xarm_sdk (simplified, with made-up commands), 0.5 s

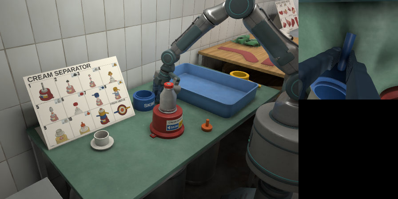R 645 128 20, 22 9 -97, -90 41 -17, 17. Base. Camera 36 1102 637, 50 -73 -47, -83 -56 0
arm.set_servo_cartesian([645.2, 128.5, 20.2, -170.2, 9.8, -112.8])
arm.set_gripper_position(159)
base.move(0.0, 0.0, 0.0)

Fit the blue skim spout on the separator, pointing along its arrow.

arm.set_servo_cartesian([642.9, 131.3, 61.4, -170.1, 10.0, -121.0])
arm.set_gripper_position(0)
